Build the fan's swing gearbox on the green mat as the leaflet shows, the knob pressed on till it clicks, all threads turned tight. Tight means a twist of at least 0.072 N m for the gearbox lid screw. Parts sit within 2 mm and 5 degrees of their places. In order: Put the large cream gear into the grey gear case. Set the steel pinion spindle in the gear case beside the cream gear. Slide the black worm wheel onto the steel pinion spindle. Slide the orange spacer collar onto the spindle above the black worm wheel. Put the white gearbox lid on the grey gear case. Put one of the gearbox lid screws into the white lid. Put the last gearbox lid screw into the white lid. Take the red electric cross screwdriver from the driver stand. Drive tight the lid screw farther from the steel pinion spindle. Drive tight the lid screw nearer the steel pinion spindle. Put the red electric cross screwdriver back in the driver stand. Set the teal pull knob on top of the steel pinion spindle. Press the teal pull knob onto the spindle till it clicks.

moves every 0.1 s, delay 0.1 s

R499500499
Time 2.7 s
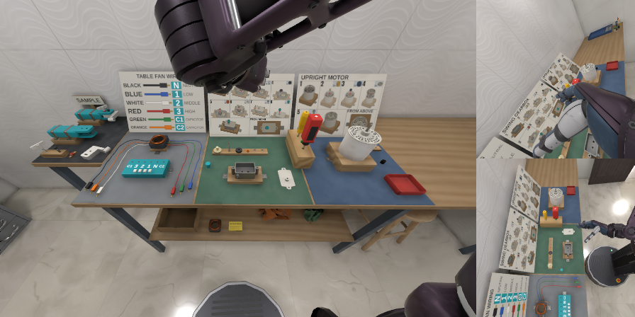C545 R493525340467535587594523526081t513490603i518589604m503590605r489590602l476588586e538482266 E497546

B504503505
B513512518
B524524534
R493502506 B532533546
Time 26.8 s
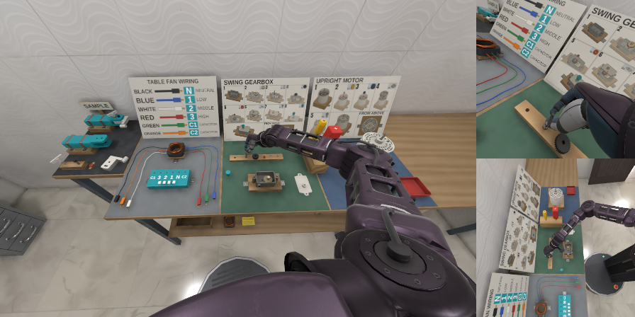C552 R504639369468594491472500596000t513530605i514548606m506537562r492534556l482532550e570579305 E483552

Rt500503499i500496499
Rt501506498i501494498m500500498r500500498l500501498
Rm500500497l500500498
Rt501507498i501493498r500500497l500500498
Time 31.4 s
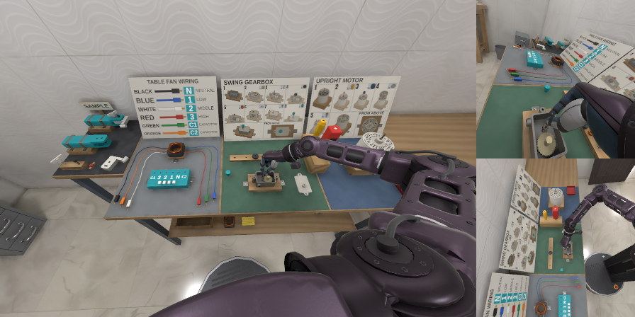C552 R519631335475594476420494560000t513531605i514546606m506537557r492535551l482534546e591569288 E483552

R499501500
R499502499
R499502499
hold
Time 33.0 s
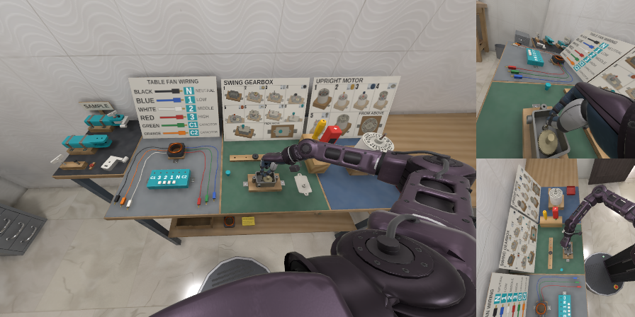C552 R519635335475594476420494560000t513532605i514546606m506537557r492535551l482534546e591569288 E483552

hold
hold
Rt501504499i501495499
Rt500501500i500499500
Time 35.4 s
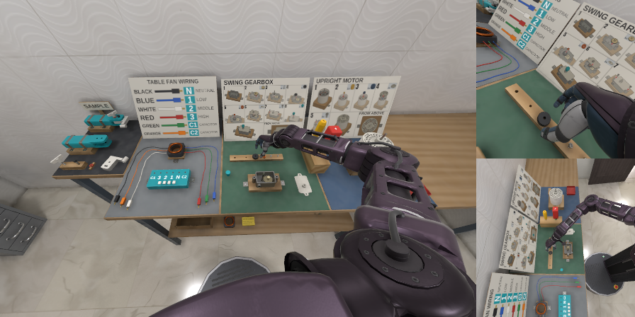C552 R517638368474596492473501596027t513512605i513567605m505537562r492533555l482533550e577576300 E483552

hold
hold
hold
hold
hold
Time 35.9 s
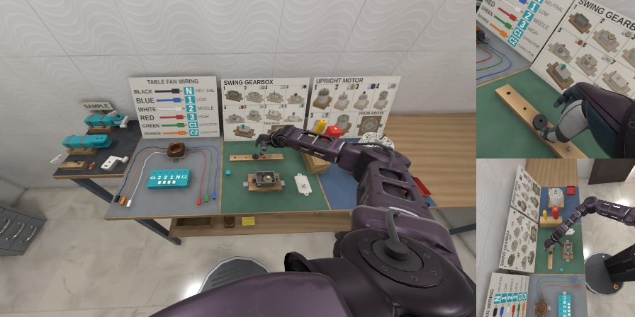C552 R517640370474596494477500597027t513512605i513567605m505537562r492533555l482533550e576577301 E483552

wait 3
R497504499
R496510499
R494516498
R494519498
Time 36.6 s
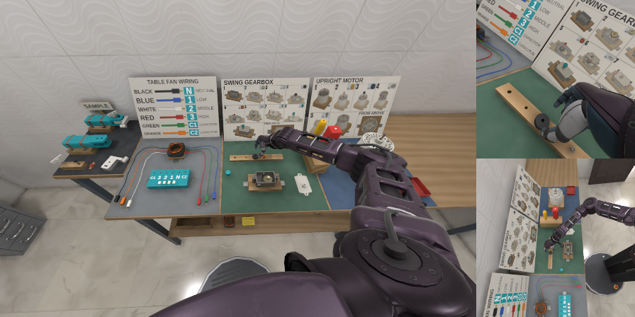C552 R516642370474596494477500597027t513512605i513567605m505537562r492533555l482533550e575578301 E483552

R495518498
R496513499
R497506499
hold
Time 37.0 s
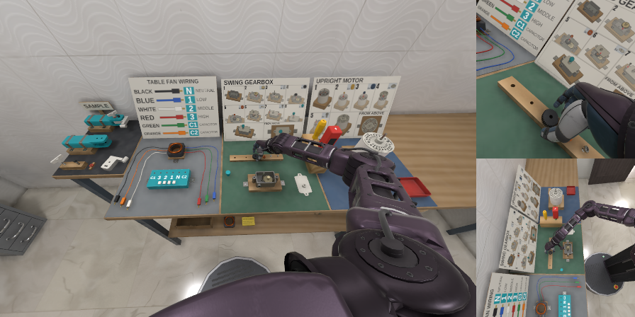C552 R515649370474596494477500597027t513512605i513567605m505537562r492533555l482533550e572582301 E483552

hold
Rt500505500i500495500
hold
Rt500506500i500495500
Rt500505500i500495500
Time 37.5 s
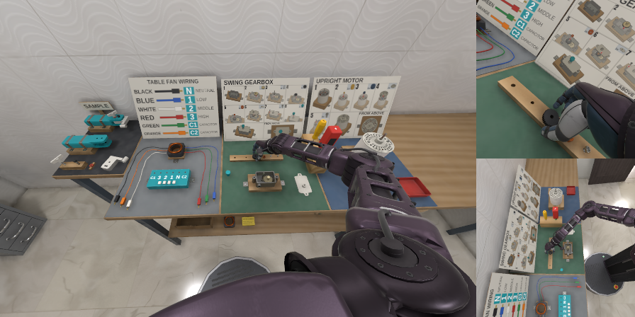C552 R515649370474596494477500597022t513515605i513564605m505537562r492533555l482533550e572583301 E483552

Rt500505500i500495500
Rt500505500i500495500
Rt500505500i500495500
Rt500504499i500496499
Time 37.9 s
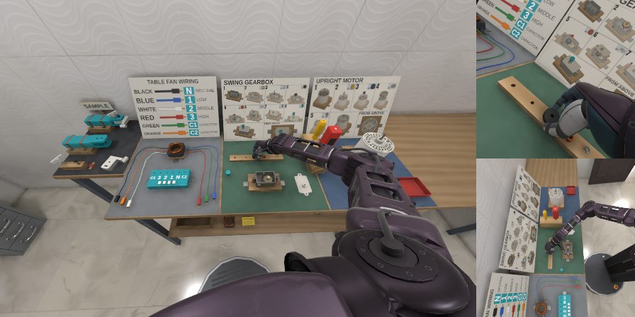C552 R515649370474596494477500597015t513520605i513559606m505537562r492533555l482533550e572583301 E483552

Rt501509498i501492498m500500498r500501498l501501498
Rt501513496i501488496m500500497r500500497
Ri501488497l501500498
Rt500513497i501487497m500500497r500500498l500500498
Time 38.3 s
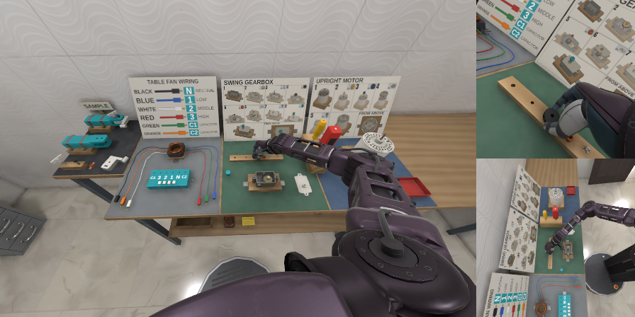C552 R515649370474596494477500597013t513522605i513558605m505537560r492534553l482533548e572583301 E483552

Rr500500498l500500498
Rm500500497r500500498l500500498
hold
Rm500500497r500500498l500500498
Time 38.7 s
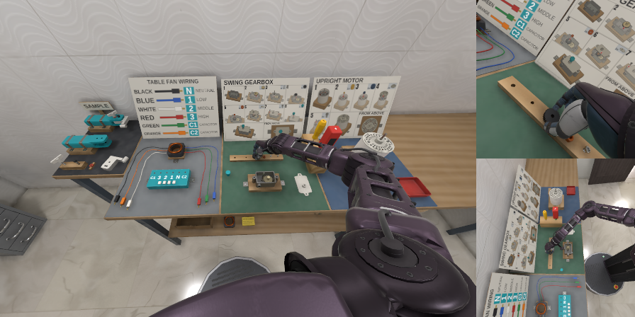C552 R515649370474596494477500597013t512522605i512558605m505537557r492534551l482533546e572583301 E483552

R499496499
R499490499e503492502
R500479498m500501498r499501498l500501498
R500466496
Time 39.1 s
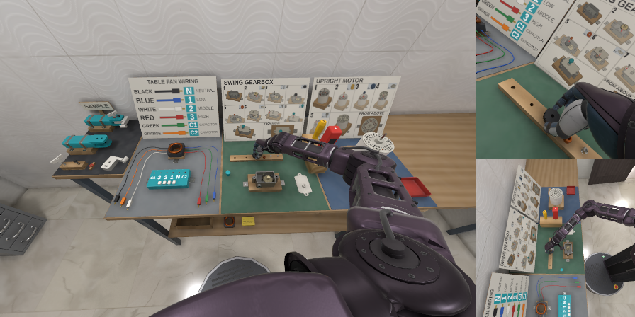C552 R515647370475597494477500597013t512522605i512558605m505537555r492534549l482533544e572582302 E483552

R500461492500499500500
R500464487500497500500
R501473482500492499500r500501499l500501500
R501482480500486499500
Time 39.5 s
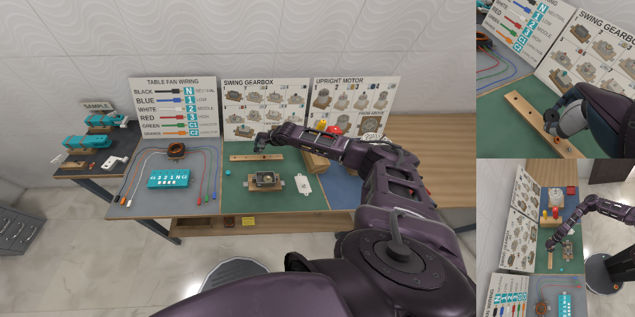C552 R515632366475597494474500597013t512522605i512558605m505538553r491534548l482534543e578575300 E483552

R500489477499482500500
R500494474499481501500
R501497472500480500500
R501499470500480500500
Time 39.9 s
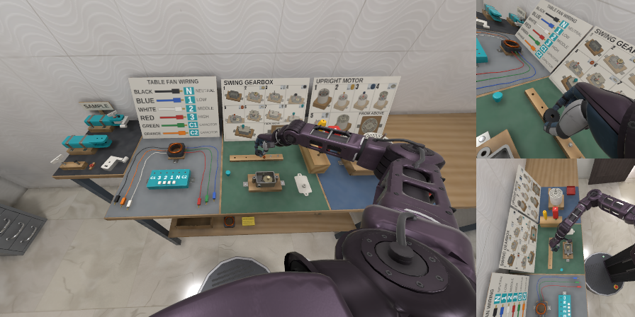C552 R516628356477597488452500588013t512522605i512558605m505538553r491535547l482535543e583570297 E483552

R501501469500480500500
R500501468499480500500
R500501472499483500500
R500501478500487500500
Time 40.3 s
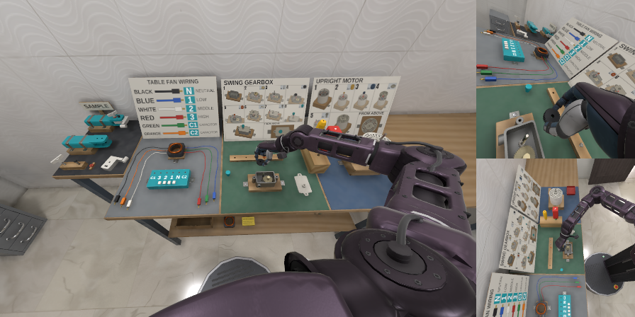C552 R516628344482597482429500570013t512522605i512558605m505538553r491535547l482535543e588568293 E483552

R500500486500491500500
R500500493
hold
hold
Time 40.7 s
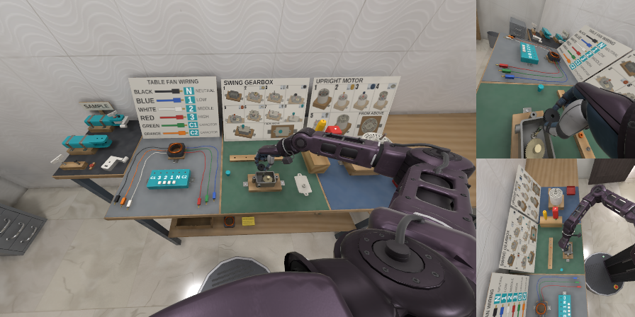C552 R516629339484597480422500563013t512522605i512558605m505538553r491535547l482535543e589567291 E483552

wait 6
R499500498
R500500496
R502500495
R502501494500500501500
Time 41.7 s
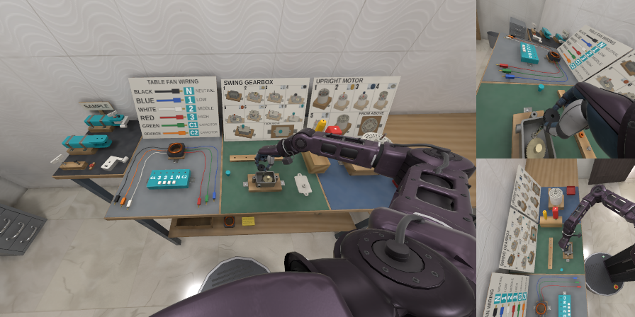C552 R516629339484597480422500563013t512522605i512558605m505538553r491535547l482535543e589567291 E483552

R502501494
R502501494501500501500
R502500495
R502501494500500501500
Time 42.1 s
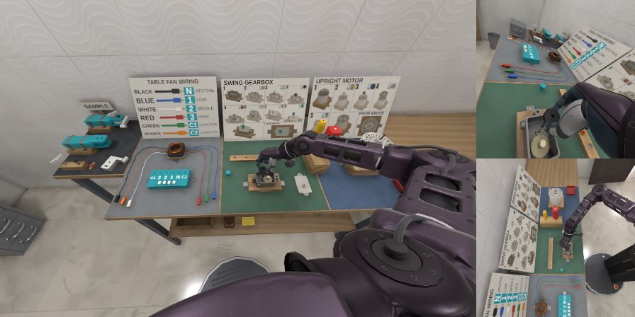C552 R518629337483597480422499563013t512522605i512558605m505538553r491535547l482535543e591567289 E483552

R501501495
R500502496
R500503498
R499503499
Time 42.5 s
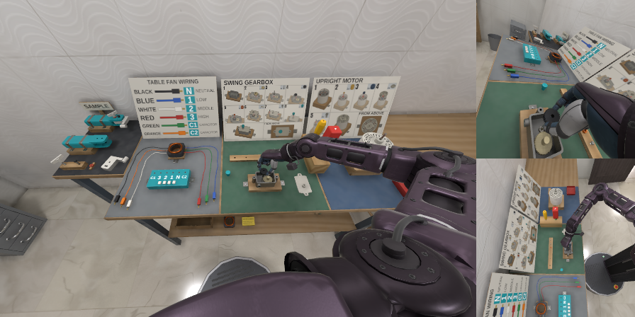C552 R519630335482596481422498563013t512522605i512558605m505538553r491535547l482535543e592566288 E483552

R499503499
R499503499
R499503499
R499504499
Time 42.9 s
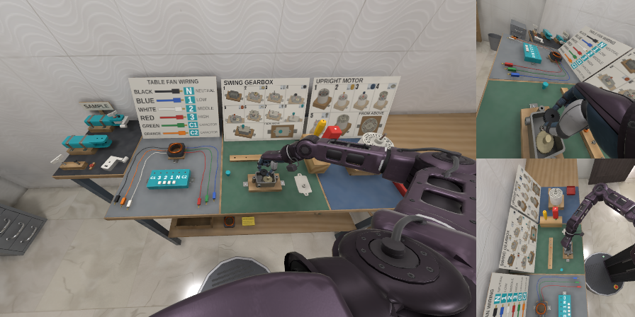C552 R519631334482596481422498563013t512522605i512558605m505538553r491535547l482535543e592567288 E483552

R499505500
R499506500
R499505499
R499505499
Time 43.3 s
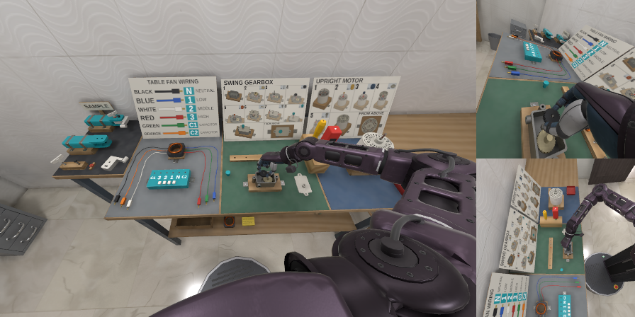C552 R519633335482596480422498563013t512522605i512558605m505538553r491535547l482535543e591568288 E483552

R499505500
R499506500
R499506499
R499505499
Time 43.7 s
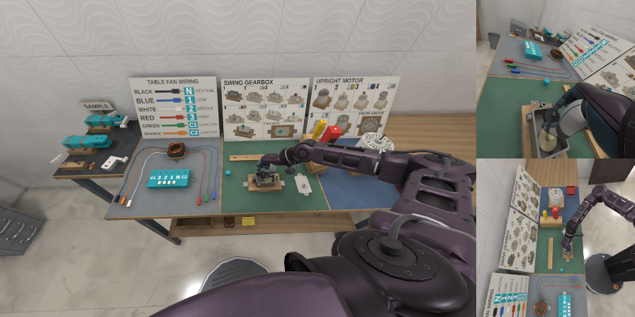C552 R519636335482596481422498563013t512522605i512558605m505538553r491535547l482535543e591569289 E483552

R499505499501500500500
R499505499
R499506499
R499506500
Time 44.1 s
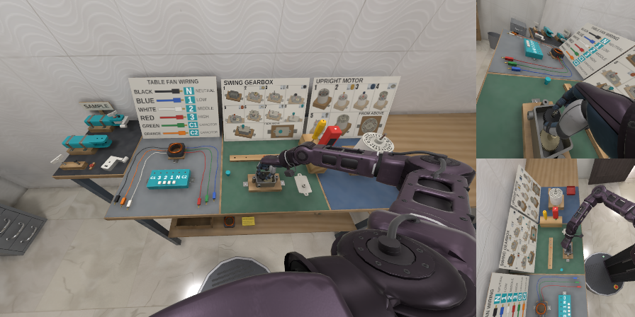C552 R519638334482596481422497563013t512522605i512558605m505538553r491535547l482535543e590570289 E483552

R499505500
R499505499
R499505499
R499506499
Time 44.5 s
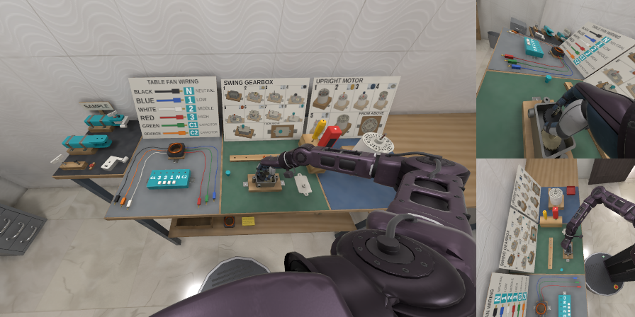C552 R519641335482596481422497563013t512522605i512558605m505538553r491535547l482535543e590571289 E483552

R499505499e498500503
R499505499
R499503500
R499500499t499513496r500501500
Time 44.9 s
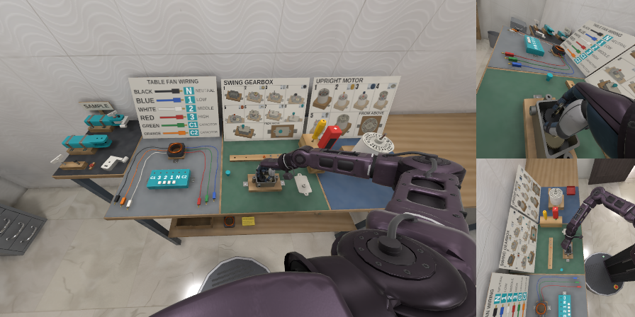C552 R519643334482596481422497563013t512522605i512558605m505538553r491535547l482535543e589571290 E483552

hold
hold
hold
hold
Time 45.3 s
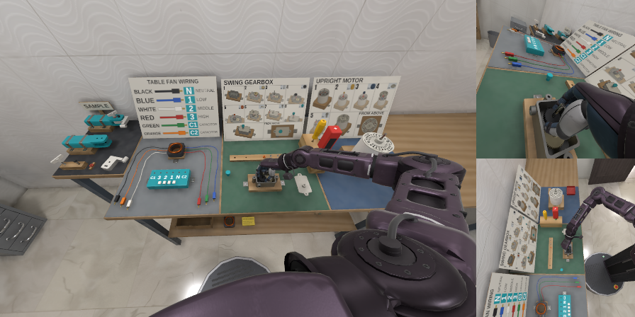C552 R519643334482596481422498563013t512522604i512558605m505538553r492536547l482535543e589571290 E483552

hold
Rt501510498i502489497
Rt500504499i501496499
Rt500499500i500501500
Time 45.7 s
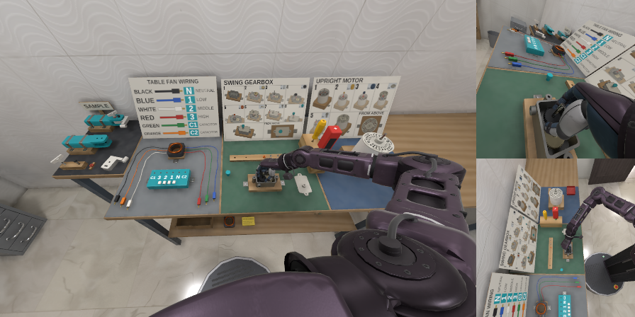C552 R519643334482597481422497563013t511522604i512558605m505538553r492536547l482535543e589571290 E483552

Rt500497500i500503500
Rt500495500i500505500
Ri500504500
hold
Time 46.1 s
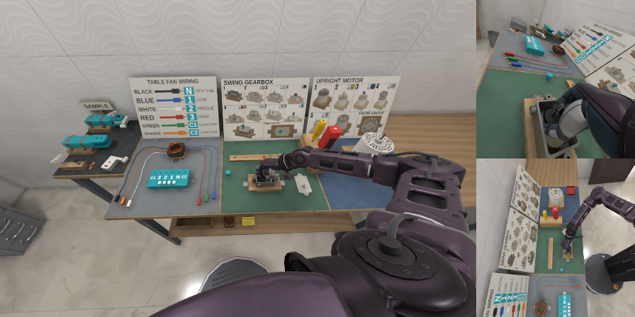C552 R519643334482597481422497563017t511519604i512560605m505538553r492536547l482535543e589571290 E483552

Rt500497500i500504500
R498499500i500505500
R499494500i499506500
R498486500t499498500
R499473501t500499500
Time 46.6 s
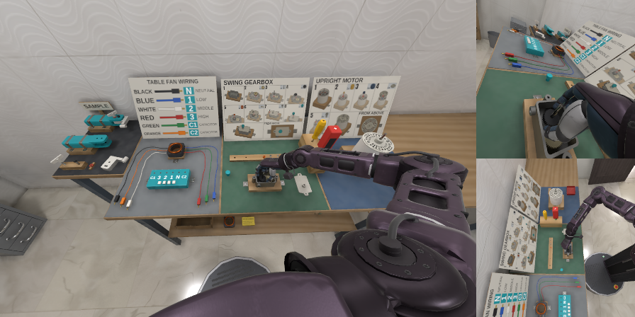C552 R519642334482596481422497563022t511516604i512563605m505538553r492536547l482535543e589571290 E483552

R499462502500501500500t501505500i500497500m500499509r500498508l501498507
R502465510499507500500i501495500
R505478520499514500500i501495500
R508496531499521499500t501503500i501495500
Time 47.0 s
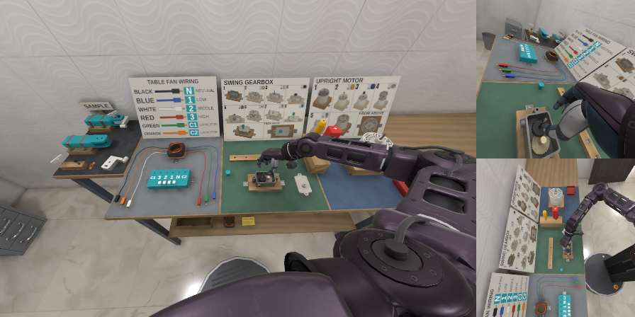C552 R519629336481596482425498566018t512519604i512563605m505536560r492534553l482533548e592565288 E483552

R509510538499525499500i501497500
R510517541500528499500t501506499i501493499m500500499r500500499l500500499
R511519542500528499500t501500500i500499500m500500501r500500501l500499500
R511519541500527500500t500504499i500495499m500500499r500500499l500500499
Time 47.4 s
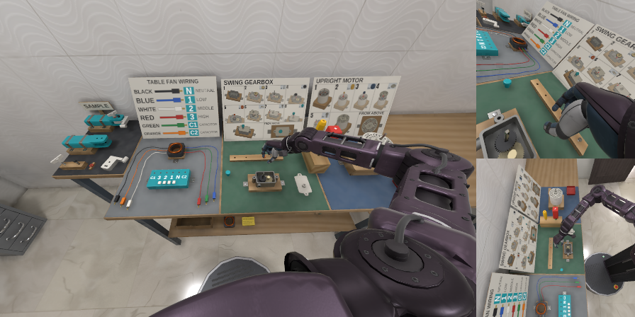C552 R524632353476596488455500589010t513523604i513556605m505536561r492534555l482533549e589568291 E483552

R510519538500526499500t500499500i499500500m500500501r500500501l500500501
R507515529500521499500t500504499i500495499m500500499r500500499l500500499
R504510519501514499500t499497501i499502501m500500501r500500501l500500501
R502504509501507499500
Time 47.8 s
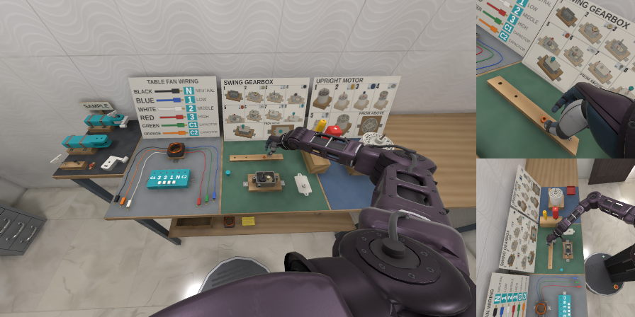C552 R527639367474596495486501599007t513525603i513554604m505536561r492534555l482533549e583574296 E483552

hold
Rt500499500i500501500
R499500499
hold
hold
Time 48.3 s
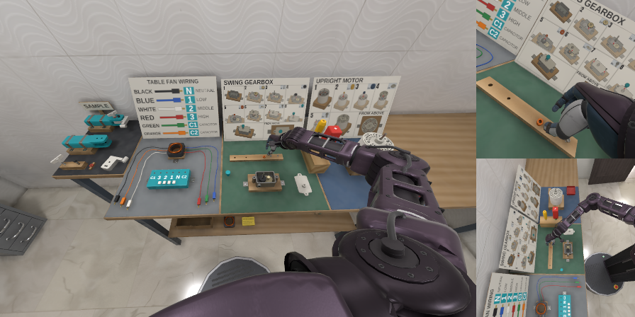C552 R528639369474597497489500599012t512522604i513557605m505536562r492534556l482533550e581576297 E483552

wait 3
R498504499
R496510499
R494517499
R494520499
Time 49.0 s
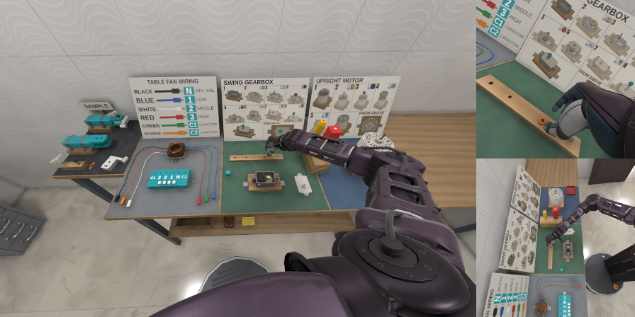C552 R527642369474597497489500599012t512522604i513557605m505536562r492534556l482533550e580577297 E483552

R495517498
R496512498
R497506499
hold
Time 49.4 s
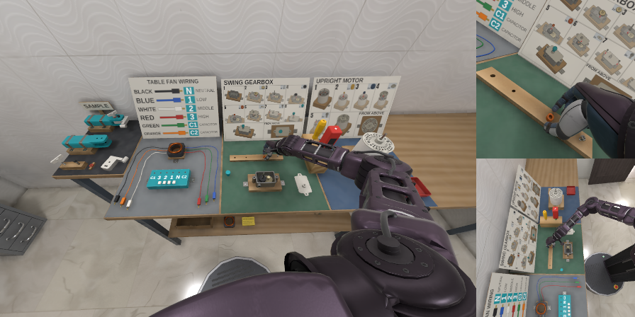C552 R525649369474597497489500599012t512522604i513557605m505536562r492534556l482533550e578581298 E483552

hold
Rt500504500i500495500
hold
Ri500499500
Rt500503500
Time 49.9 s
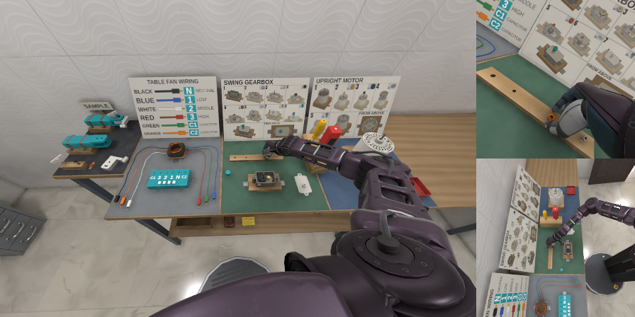C552 R525649369474597497489500599009t513525604i512556606m505536562r492534556l482533550e577581298 E483552

Rt500503500
Rt500503500
Rt501500500i500497499
Rt500504499i501492498m500500499r500500499l500500499
Rt500506498i501490498m500500497r500500497l501500498
hold
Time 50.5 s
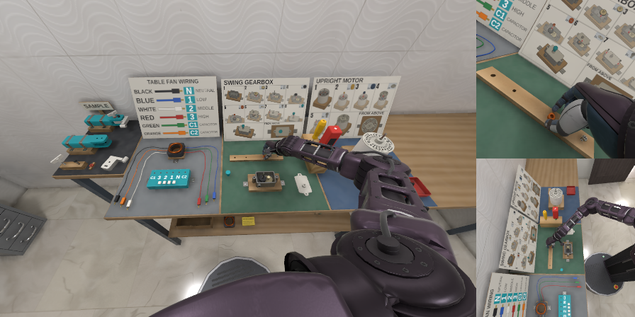C552 R525649369474597497489500599007t513526604i513557606m505537562r492534555l482533550e577581298 E483552

Rm500500497l501500498
Rm500500497r500500498l500500498
Rr500500498l500500498
hold
R500497498m500500497r500500498l500500498
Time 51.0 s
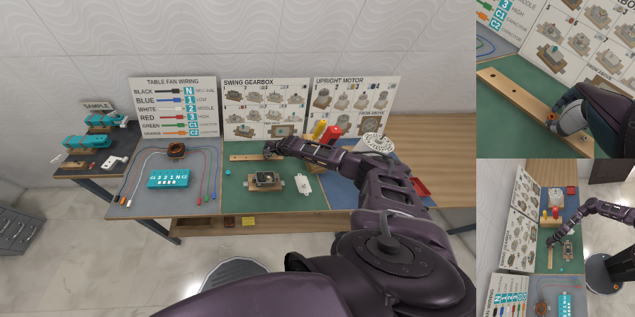C552 R525649369474597497489500599008t513526604i512556606m506537557r492534551l482533547e577581298 E483552

R500490499e504492501
R500478498e508486500
R499464496m500501499r500501499l500501499e511482499
R497458490500498500500t500502500i500498499
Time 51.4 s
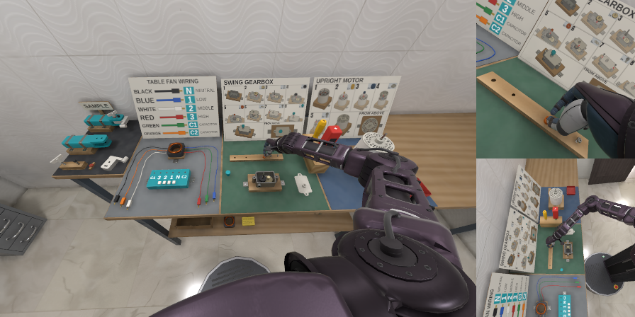C552 R526644368475597497489500599000t513532603i514548604m506537555r492534550l482533545e579578298 E483552

R495461481500495500500t500498502i500500502m500500508r500500506l500500505
R496477483500495500500t500499502
Rt500501501i500499501
Rt500504500i501494499
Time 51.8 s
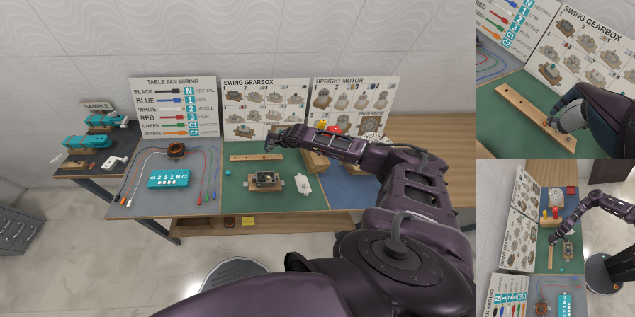C552 R524631363475597496484500599000t513531604i514548606m506537561r492534555l482533549e585572295 E483552

Rt500505500
Rt500492500i499505500
R501504502500501500500t500488500i499513500
R503509506
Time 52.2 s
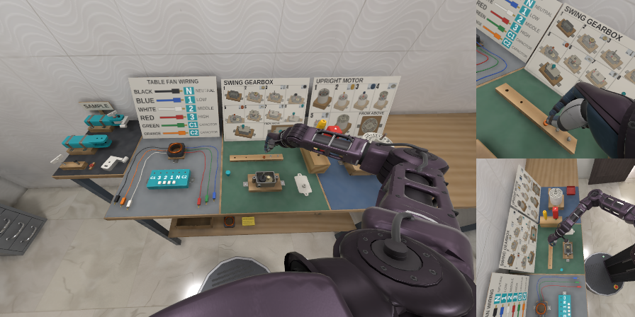C552 R524631363475597496484500599000t513531605i514547605m506537562r492534556l482533550e585571295 E483552

R505516510500502500500
R506519512500503500500t500497500
R505516511500503500500
R503510507501502500500
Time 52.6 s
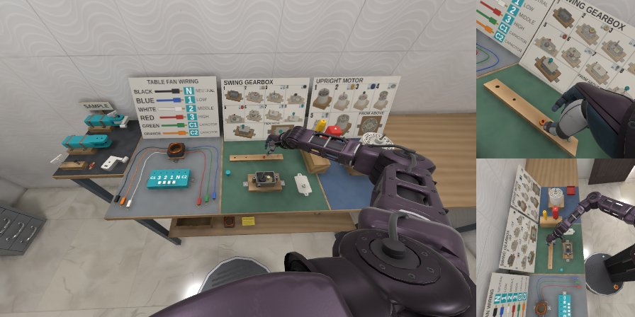C552 R527638368474597496488501599012t513522604i513557605m506537562r492534556l482533550e582574296 E483552

hold
hold
hold
hold
hold
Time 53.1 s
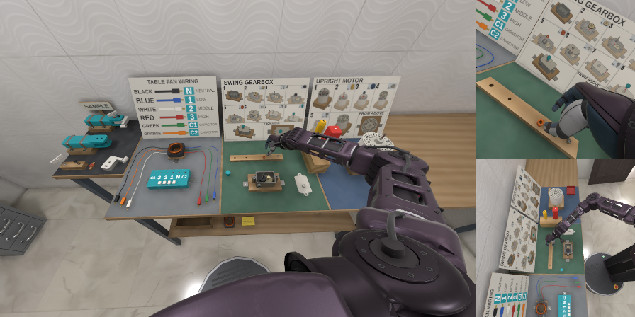C552 R527640369474597497489500599013t513522605i513557605m506537562r492534556l482533550e581576297 E483552

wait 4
R498505499
R497510499
R495516499
R494519499
